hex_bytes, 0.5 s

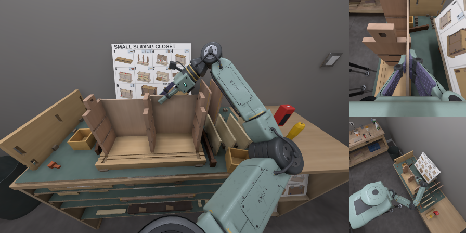R -54 242 439, -74 67 -3, -5 0 100, 5. Base. Camera 510, 0 60 80, 100 0 0

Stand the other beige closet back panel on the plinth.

7907FF869800800800FFF800800800
